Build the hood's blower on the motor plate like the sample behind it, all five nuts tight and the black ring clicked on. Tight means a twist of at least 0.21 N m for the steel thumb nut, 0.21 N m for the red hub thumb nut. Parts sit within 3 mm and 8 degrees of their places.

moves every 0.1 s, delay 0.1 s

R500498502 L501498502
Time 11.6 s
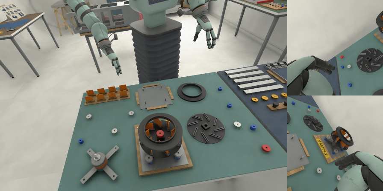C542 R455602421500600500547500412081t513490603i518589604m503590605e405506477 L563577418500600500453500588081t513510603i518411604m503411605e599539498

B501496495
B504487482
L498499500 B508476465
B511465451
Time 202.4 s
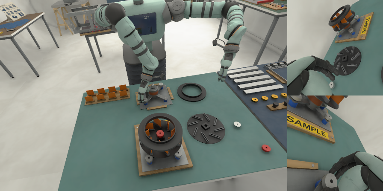C542 R489647405499600501442500418026t513520605i520559605m505559605e466540435 L588615403500600500539500592047t512491604i520431605m505431606e621565493

R499498501500505499500t500502499i500499500m500499500
R499499501500510499500t501509497i499497499m500497498
R499499501500515500500t502517495i499494498m500494497
R499498501500525500500t503520494i499491497m500492496
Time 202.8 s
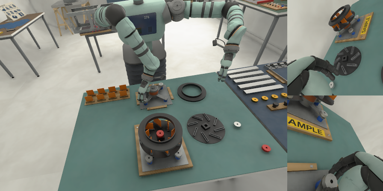C542 R489647404500600501433501426023t512521604i520557605m505557605e466541435 L588616403500600500539500592047t512491604i520431605m505431606e621565493

R499498501499536500500
R499498500499545500500m500492498
R499498500500551500500
R499498500500554500500i498492498
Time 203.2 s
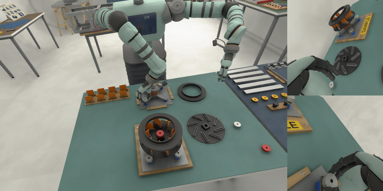C542 R489647405500600500403500475021t511523604i521557605m505556605e467548434 L588616403500600500539500592047t512491604i520431605m505431606e621565493

R498498500500555500500
R498498501500554500500
R498499501500554500500
R498499501499554500500
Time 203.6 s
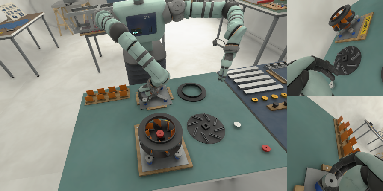C542 R489647405500600500416500554021t512523604i520557605m505556605e466560432 L588616403500600500539500592047t512491604i520431605m505431606e621565493

R498498501499554500500
R498498501500554499500
R498499501500554499500
R498499502500554500500
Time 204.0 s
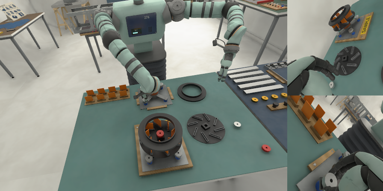C542 R489647404500600500482500598021t512523604i520557605m505556605e456566428 L588616403500600500539500592047t512491604i520431605m505431606e621565493

R498499502500554500500t504518495i499491498
R498498502500554500500e450489496
R498498502500554499500
R498499502500555499500
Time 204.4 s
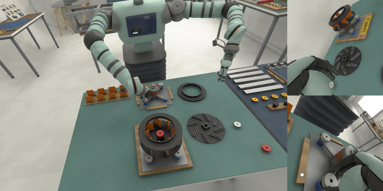C542 R489647404499600500559501581021t512522604i520557605m505556605e436563424 L588616403500600500539500592047t512491604i520431605m505431606e621565493

R499499502500554500500
R499499503499554500500
R500498503499554499500
R501498503500554499500
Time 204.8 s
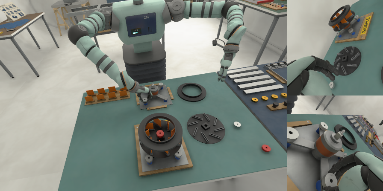C542 R489648404499600500599501511021t512522604i521557605m505556605e420555425 L588615403500600500539500592047t512491604i520431605m505431606e621565493

R501498503500554499500t505519494
R501498502500555500500e539474502
R501498502499555500500e531489501
R499498502499554501500e516507498
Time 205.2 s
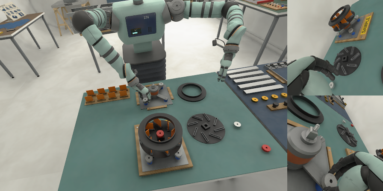C542 R489647404501600501576500435021t513522605i520556605m505555605e431542426 L588615403500600500539500592047t512491604i520431605m505431606e621565493

R499499502499554501500e505522495
R499499502500554501500e509526495
R499499502501553501500
R500499502500545501500
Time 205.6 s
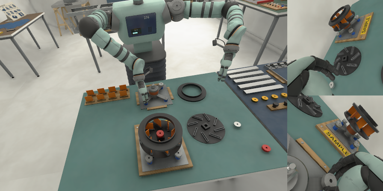C542 R489648404501600501504501400021t514522605i520556605m505555605e435548425 L588615403500600500539500592047t512491604i520431605m505431606e621565493

R500498501499533502500
R500498501499519501500
R499498501500507500500
hold
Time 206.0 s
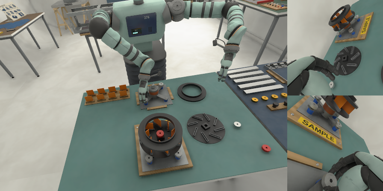C542 R489648405500600500462501407021t513522604i521557605m505555605e446550426 L588616403500600500539500592047t512491604i520431605m505431606e621565493

hold
R501499501t503517495m500495498
Rt501508498i499496499m500497499
R501498500500499500500t500499500i500501500m500499500
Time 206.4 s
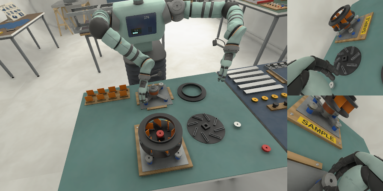C542 R489648405500600501462501407021t514522604i520557605m505555605e446550426 L588615403500600500539500592047t512491604i520431605m505431606e621565493

R501498500500497500500m500501500
R501499501499494500500t501498500i500502500m500502500
R500499501499488500500t501498500i500502500m500502500
R499499501500476500500t501496500i500504500m500503500
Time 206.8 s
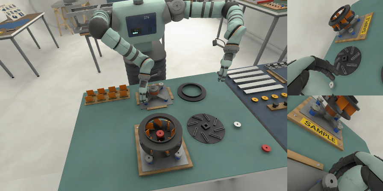C542 R490648405500600500468500405026t513520605i520559605m505558605e445551426 L588616403500600500539500592047t512491604i520431605m505431606e621565493

R499499501500464500500t500495500i500505500m500506500
R498498501500455500500t499496500e465498499
R498498501500449500500
R499499502500447499500m500501500e468495503
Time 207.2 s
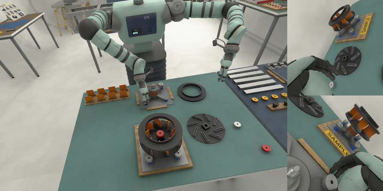C542 R490647404499600500525500403036t513515605i520563605m505563605e434550425 L588616403500600500539500592047t512491604i520431605m505431606e621565493

R499499502500447499500
R499498501500446500500
R498499501500447500500
R498498500501447500500
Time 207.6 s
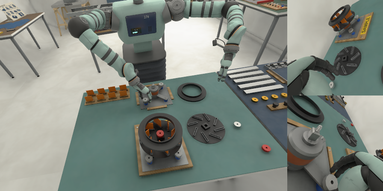C542 R490648405499600499587500451037t513515605i520564605m505564605e424547426 L588616403500600500539500592047t512491604i520431605m505431606e621565493

R498498500501447500500
R499498501501446500500
R499498501500447500500e518520495
R499499501500448500500
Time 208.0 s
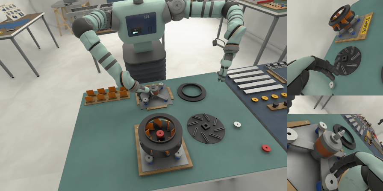C542 R490647405500600499596500529037t513515605i520564605m505564605e428549425 L588616403500600500539500592047t512491604i520431605m505431606e621565493

R498499500500448500500
R499498501501447500500
R500498502500447500500
R500498502500448500500e541524506
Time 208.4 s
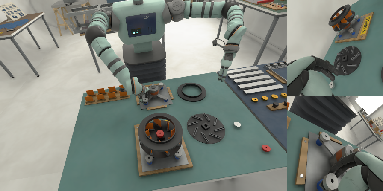C542 R489648404501600500546500589037t513515605i520564605m505564605e440558424 L588616403500600500539500592047t512491604i520431605m505431606e621565493

R500498502500448501500
R500498502500447501500e534520510
R500498502499447500500e525514507
R499499502499448500500e520505506
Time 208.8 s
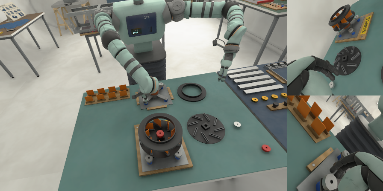C542 R489647404501600500468500595037t513515605i520564605m505564605e455566428 L588616403500600500539500592047t512491604i520431605m505431606e621565493

R499499502499447501500
R499498502499447501500
R499498502500447500500e505485501
R499498501500447500500
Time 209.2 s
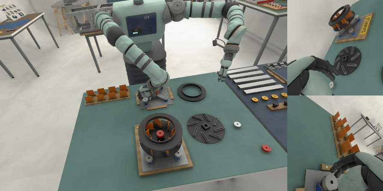C542 R489647404500600500410500543037t513515605i520564605m505564605e462563430 L588616403500600500539500592047t512491604i520431605m505431606e621565493

R499499501500447500500
R498499501500448500500e495481499
R498498501500450500500e486486496
R499498501500460500500
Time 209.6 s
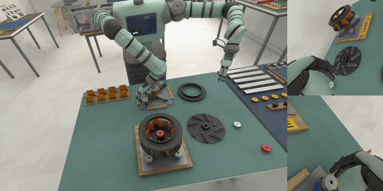C542 R489648404500600501406500465037t513515605i520564605m505564605e460554430 L588616403500600500539500592047t512491604i520431605m505431606e621565493

R500499502500472499500
R499499501500485499500
hold
R499498501
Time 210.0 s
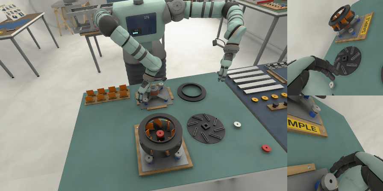C542 R489648405500600501425501434037t513515605i520564605m505564605e456550429 L588616403500600500539500592047t512491604i520431605m505431606e621565493

hold
hold
Re506499502
Re513494505
Rt500506500i500494500m500495500
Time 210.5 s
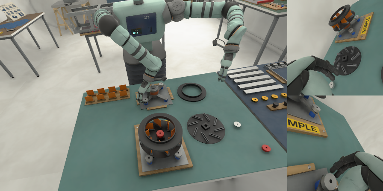C542 R489648405500600501425501434037t513515605i520564605m505564605e457549429 L588616403500600500539500592047t512491604i520431605m505431606e621565493

R501499501
R500498500499501500500m500495500
Rt500505500i499494500m500494500
R499499501500503500500t500504500i500494500m500495500
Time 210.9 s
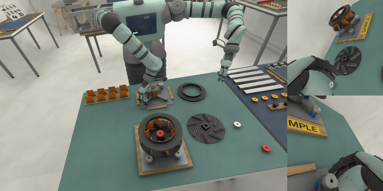C542 R489647405500600500424500435027t513520605i520559605m505559605e460548430 L588616403500600500539500592047t512491604i520431605m505431606e621565493

R499499501500505500500t500499500i500494500m500494500
R499499501500508500500t500506499i499497499m500497499
R499499501500513500500t501514496i498494498m500494497
R500499502500522500500t502522493i498492497m500492496
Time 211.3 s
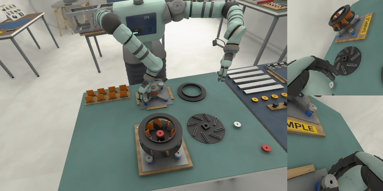C542 R489647404500600500420500441024t513519605i521555606m505556606e460549430 L588616403500600500539500592047t512491604i520431605m505431606e621565493

R500499502500533500500
R499499501500542500500t502520494i499490497m499490496
R498498501500548500500m499489496
R499498501500551499500
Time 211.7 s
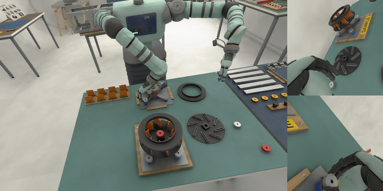C542 R490648404500600500401500484021t513522604i520556605m506557605e462555431 L588616403500600500539500592047t512491604i520431605m505431606e621565493

R499499502500551499500
R499499502500551500500
R499499502500551500500
R499499502500551500500
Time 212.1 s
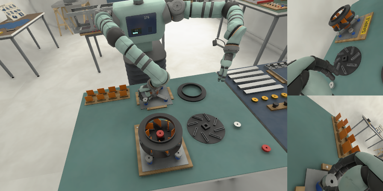C542 R489648404500600500419500558021t513522604i521555605m505557605e461565430 L588616403500600500539500592047t512491604i520431605m505431606e621565493

R499499501500551500500
R499499501500551500500
R499499502499551500500
R499499501499551500500
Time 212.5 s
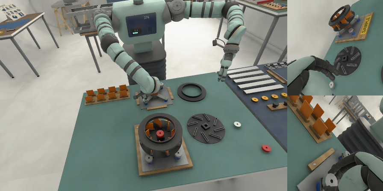C542 R489648404500600500483500599021t514522604i521555605m505556605e451571427 L588615403500600500539500592047t512491604i520431605m505431606e621565493

R499499501500551499500
R499499501500551499500e449499500
R499499501500551500500
R499499501500552500500
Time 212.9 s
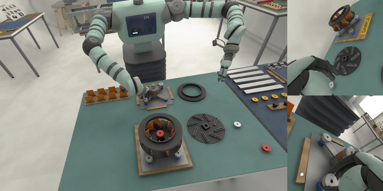C542 R489648404500600499557501582021t514522604i521555605m505556605e429571425 L588615403500600500539500592047t512491604i520431605m505431606e621565493

R499499501500552500500
R499499501500551500500
R501499501499549500500e502460499
R503500504500546499500
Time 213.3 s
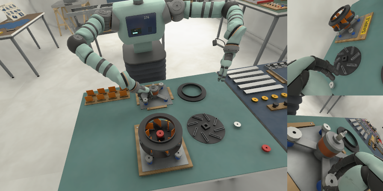C542 R489648405499600500598501518021t514522604i521555605m505556605e413565427 L588615403500600500539500592047t512491604i520431605m505431606e621565493

R503499504501546498500e576431499
R501498501500547499500e585447507
R499497496498550502500t503521493i499498499e566471511 Le499502498
R498497497499551502500e545489509 Le499502497
